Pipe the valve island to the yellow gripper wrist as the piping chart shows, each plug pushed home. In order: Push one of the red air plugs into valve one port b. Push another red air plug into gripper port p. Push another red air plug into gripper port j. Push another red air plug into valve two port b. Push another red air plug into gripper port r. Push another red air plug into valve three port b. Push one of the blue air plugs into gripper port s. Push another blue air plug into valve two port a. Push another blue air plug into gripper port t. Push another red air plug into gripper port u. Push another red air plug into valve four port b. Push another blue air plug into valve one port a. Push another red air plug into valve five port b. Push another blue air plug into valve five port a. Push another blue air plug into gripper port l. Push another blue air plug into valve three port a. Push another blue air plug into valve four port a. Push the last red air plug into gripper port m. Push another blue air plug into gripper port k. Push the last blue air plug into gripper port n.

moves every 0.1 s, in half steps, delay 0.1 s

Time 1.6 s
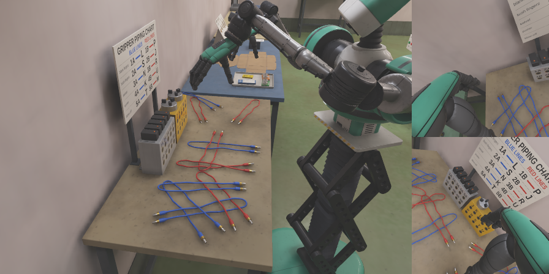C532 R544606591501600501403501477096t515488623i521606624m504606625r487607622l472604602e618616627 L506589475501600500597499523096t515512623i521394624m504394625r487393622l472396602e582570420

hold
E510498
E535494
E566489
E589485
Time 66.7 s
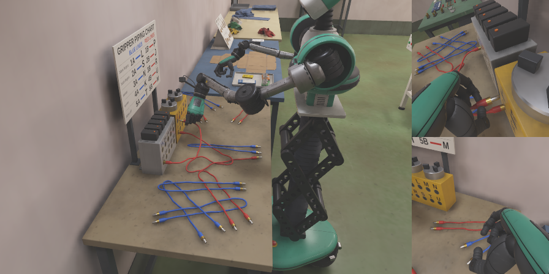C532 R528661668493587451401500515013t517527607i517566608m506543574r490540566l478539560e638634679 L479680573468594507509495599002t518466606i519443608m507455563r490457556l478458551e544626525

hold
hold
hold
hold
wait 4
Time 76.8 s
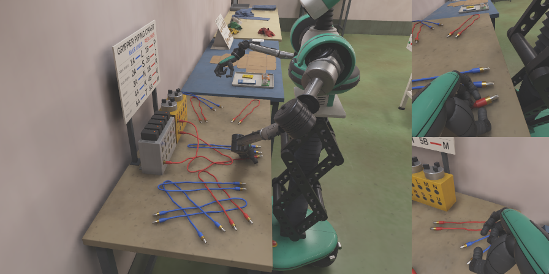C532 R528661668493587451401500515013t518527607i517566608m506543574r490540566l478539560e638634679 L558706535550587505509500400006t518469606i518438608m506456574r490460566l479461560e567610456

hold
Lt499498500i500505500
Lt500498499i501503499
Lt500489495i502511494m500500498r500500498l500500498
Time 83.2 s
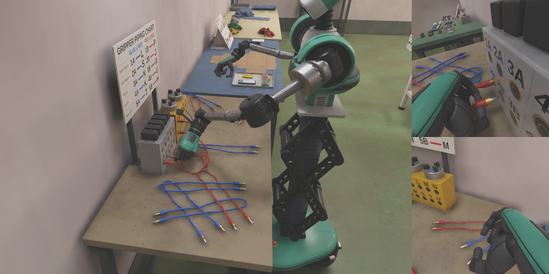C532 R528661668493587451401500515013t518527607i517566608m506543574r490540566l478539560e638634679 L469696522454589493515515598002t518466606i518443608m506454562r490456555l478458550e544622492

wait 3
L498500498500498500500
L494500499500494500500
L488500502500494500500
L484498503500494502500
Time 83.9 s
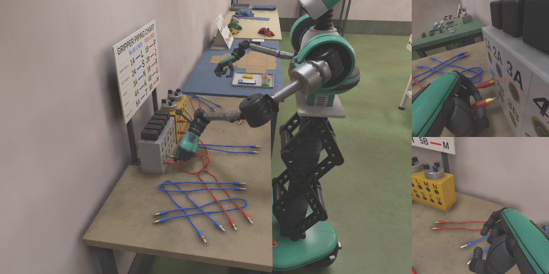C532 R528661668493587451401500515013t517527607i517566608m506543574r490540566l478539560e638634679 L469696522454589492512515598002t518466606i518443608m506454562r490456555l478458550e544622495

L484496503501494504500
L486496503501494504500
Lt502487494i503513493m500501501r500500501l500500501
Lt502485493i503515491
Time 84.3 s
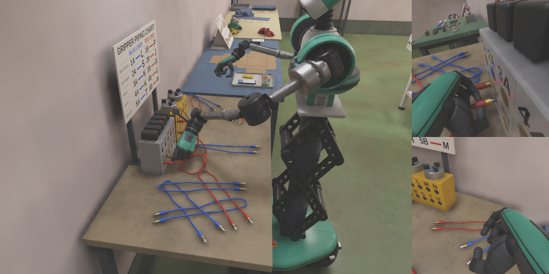C532 R529661668493587451401500515013t517527607i517566608m506543574r490540566l478539560e638634679 L466696522453588490508515599002t517466606i518443608m506455562r490456555l478458550e543623498

Lt503483491i504517489
Lt503481489i504519487
L496498501t504478487i505521485
L488498502500498500500
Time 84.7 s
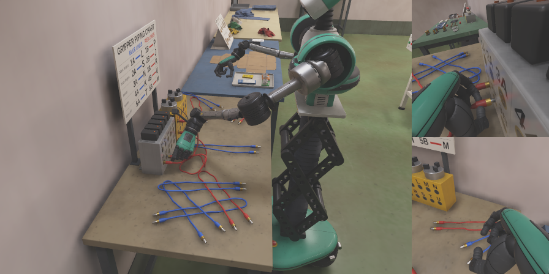C532 R528661668493587451401500515013t517527607i517566608m506543574r490540566l478539560e638634679 L466696522453588490508515599001t517465606i519443608m506455563r490457556l478458551e543623498

L478496504500496500500
L472496505500494500500
L469496506500496502500
L471496508500498502500
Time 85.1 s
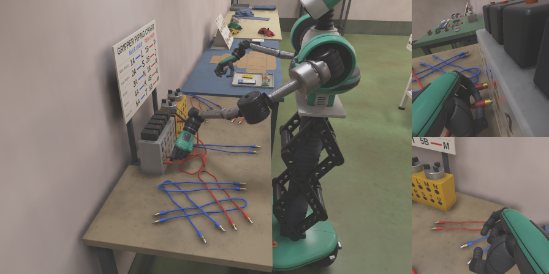C532 R529660668493587451401500515013t517527607i517566608m506543574r490540566l478539560e638634679 L463696522454588488504515599000t515465605i519443608m506455563r490457556l478458551e543623503

hold
L490498502500502500500
L500498500500504500500
L504498499500506500500e498490480
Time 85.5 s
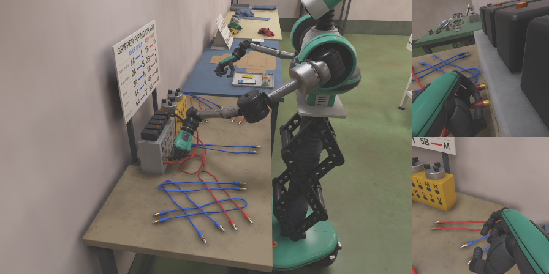C532 R529660668493587451401500515013t517527607i517566608m506543574r490540566l478539560e638634679 L463696522453588489505515599000t514465606i519444608m506455563r490457556l478458551e543623502

L506498501500506500500
hold
L504498501
hold
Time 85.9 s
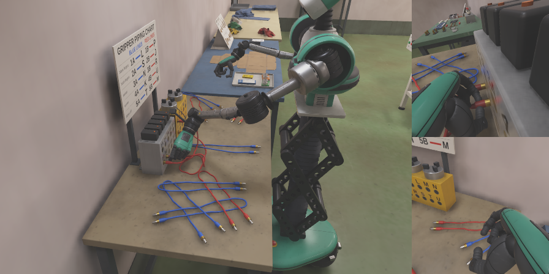C532 R528661668493587451401500515013t518527607i517566608m506543574r490540566l478539560e638634679 L463696522453588490507515599001t515465606i519444608m506455563r490457556l478458551e542622500

hold
R497506494500494500500 Lt505478487
R493514487500486500500 Lt504484492i503514491m500500503r500501502l500501501
R486526478500476500500 Lt502496498i500501497m500501506r500503504l501502505
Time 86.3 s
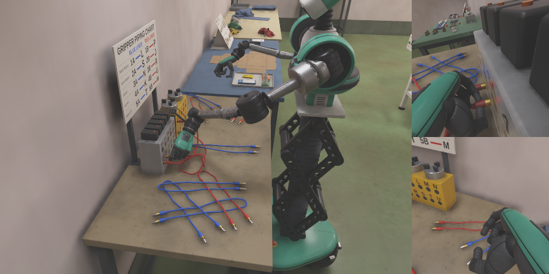C532 R528662667495587450401501512013t517527607i517566608m506543574r490540566l478539560e636634679 L463696522453588490507515599001t516465606i519444608m506455563r490457556l478458551e542622500

R480536471500470502500 L506496499502502502500t502506500i499491499m500501510r500501506
R478540468500466502500 L512490498504506501500t502508501i499490499r500501504
R479540465500466500500 L519484494507512503500t501509501i499490500m500500505l500501503
R485530472500472500500 L533474490513522504500t500504501i499496501m500500502r500500502l500501503
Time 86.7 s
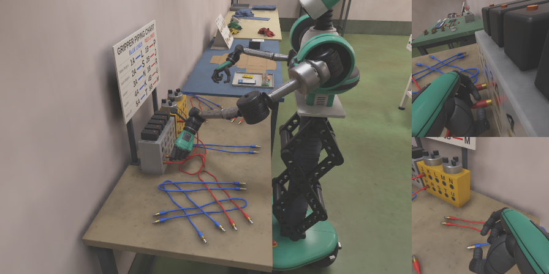C532 R524671660507587451401500486013t517527607i517566608m506543574r490540566l478539560e626636678 L466694523452587495512513599012t518472607i518433607m506457573r490459562l479460556e543621494

R490518481500482502500 L544466486519530505500t500501500i500500501r500500502
R496508491500492502500 L552456484523540504500t500499499m500500501r500500502l500500502
R499502496 L554452484521546502500i500501500r500500502
R502500500500500500500 L550454483514552499500
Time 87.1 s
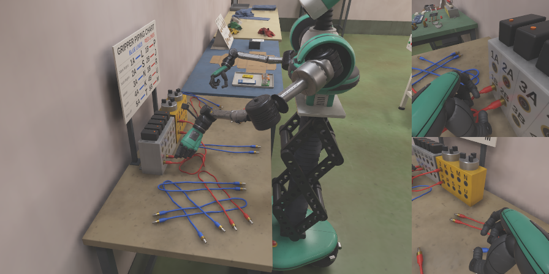C532 R522673657511587451403500477013t517527607i517566608m506543574r490540566l478539560e622637677 L474687521451585517534501594013t518473606i517433608m506457574r490459564l478461559e553613470

L539460480506556499500r500501501
L533462480500560498500r500501501
L530464478498560498500
L528464478498560500500
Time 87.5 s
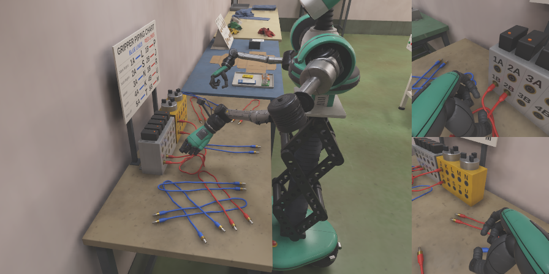C532 R522673658511587451403500477013t517527607i517566608m506543574r490540566l478539560e622637677 L484677517466585539572497569013t518473606i517433608m506457574r490460566l478461559e567603454

R500498500 L528464478498560500500
L530464478498560500500
L528464478498560500500
L525466479498554500500
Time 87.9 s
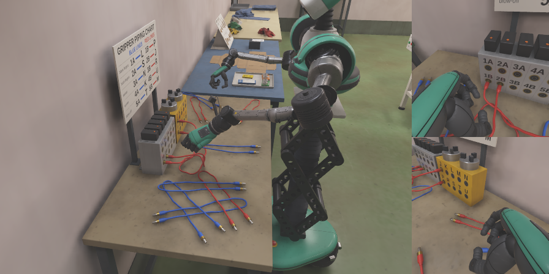C532 R522673658511587451403500477013t517527607i517566608m506543574r490540566l478539560e622637677 L490671514483586548593498538013t518473606i517433608m506457574r490460566l478461559e580595446

L521468482498548502500
L519472484498544502500
L517474485498542502500
L517474485498542502500
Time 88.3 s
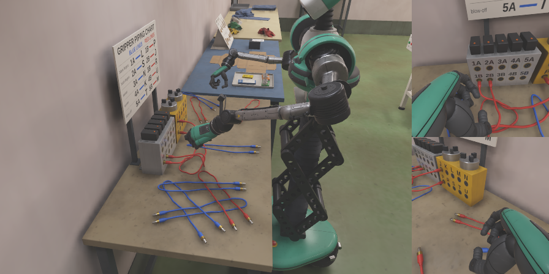C532 R522673658511587451403500477013t517527607i517566608m506543574r490540566l478539560e622637677 L496665510499587550600499504013t518473606i517433608m506457574r490460566l478461559e587591443

L514478487500536502500
L513482492500528500500
L507488497500518500500
hold
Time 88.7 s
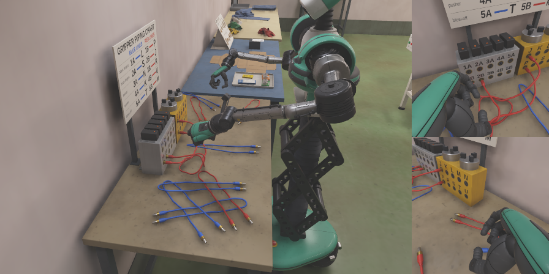C532 R522673657511587451403500477013t517527607i517566608m506543574r490540566l478539560e622637677 L499660508510587548598500481013t518473606i517433608m506457574r490460566l478461559e588590443

hold
hold
hold
B500502500
B500509499
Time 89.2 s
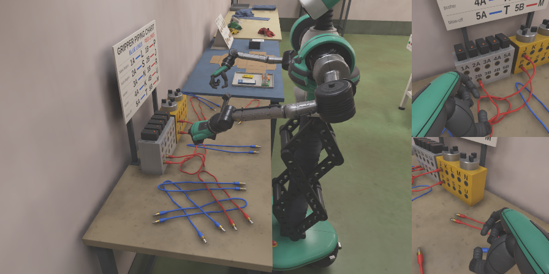C532 R522673657511587451403500477013t517527607i517566608m506543574r490540566l478539560e622637677 L499660508511587548598500479013t518473606i517433608m506457574r490460566l478461559e588590443

B501520499
B501532500
B501541500
B501546499
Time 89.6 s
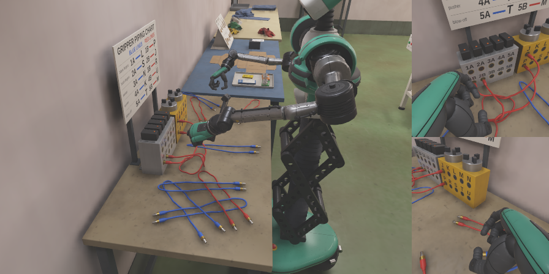C532 R521674649511586451403500478013t517527607i517566608m506543574r490540566l478539560e620637665 L497660499511587548598500479013t518473606i517433608m506457574r490460566l478461559e585590431

B502546499
B501541499
B501532499
B501520500
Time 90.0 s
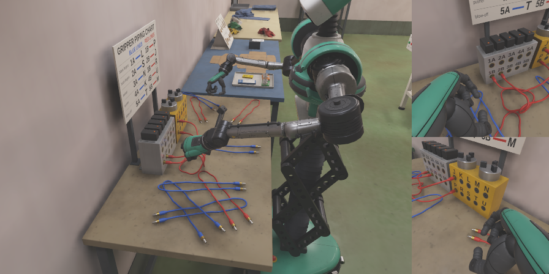C532 R516673628511587452402500478013t517527607i517566608m506543574r490540566l478539560e617637648 L492661478511587549598500479013t518473606i517433608m506457574r490460566l478461559e581590414

hold
hold
hold
hold
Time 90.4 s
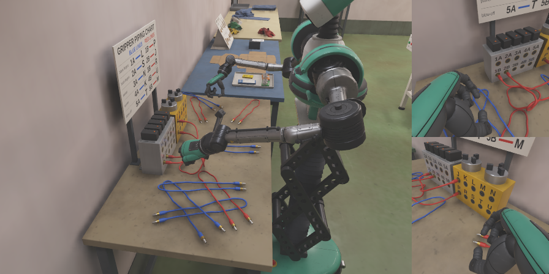C532 R516673627511587451402500478013t517527607i517566608m506543574r490540566l478539560e616637646 L492660478511587548598500479013t518473606i517433608m506457574r490460566l478461559e581590412

hold
R487508496
R476522501
R458540506
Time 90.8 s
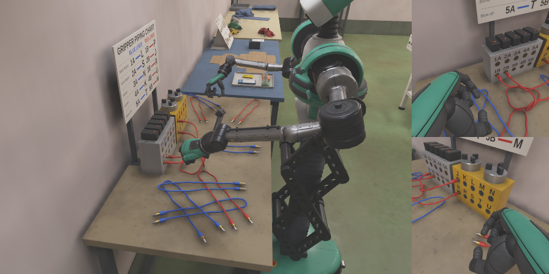C532 R514675627511587451402500478013t517527607i517566608m506543574r490540566l478539560e613638645 L492660477511587548598500479013t518473606i517433608m506457574r490460566l478461559e581590412

R448554506
R454560503502500500500
R470560502
R486558501
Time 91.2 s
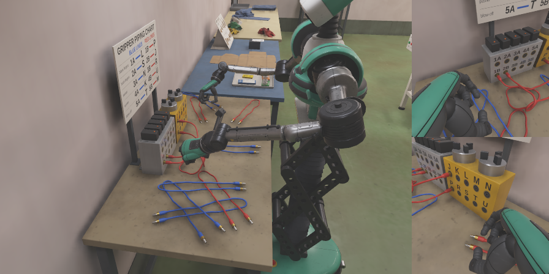C532 R505686628512587451403500477013t517527607i517566608m506543574r490540566l478539560e603641641 L492660478511587548598500479013t518473606i517433608m506457574r490460566l478461559e581590412

R496552499
R500540500
R500526502
R500512502
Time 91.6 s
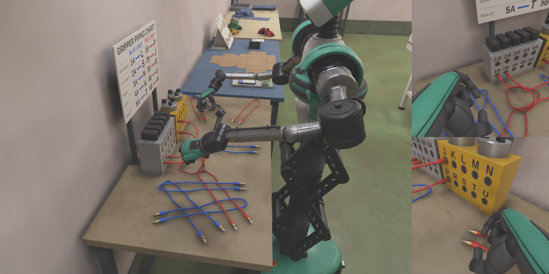C532 R504696628511587452403500477013t517527607i517566608m506543574r490540566l478539560e601642638 L492660477511587548598500479013t518473606i517433608m506457574r490460566l478461559e581590412

hold
hold
hold
R499510494498498509500
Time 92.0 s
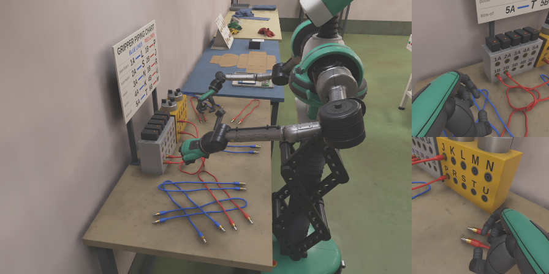C532 R504697628511587452403500478013t517527607i517566608m506543574r490540566l478539560e601643638 L492660477511587548598500479013t518473606i517433608m506457574r490460566l478461559e581590412

R496522491495496515500
R497532486493496518500
R496532489495496517500
R498528492496496513500
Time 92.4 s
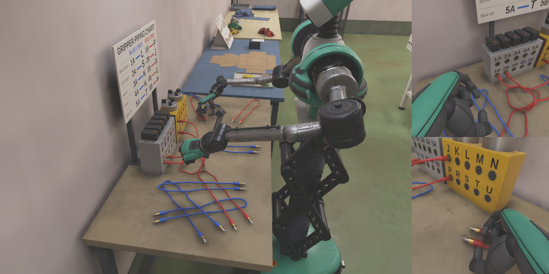C532 R503703625502586448404487474013t517527607i517566608m506543574r490540566l478539560e601646634 L492660477511587548598500479013t518473606i517433608m506457574r490460566l478461559e581590412

R504522497
R511514504500500500500
R515506505
R515504505502500491500
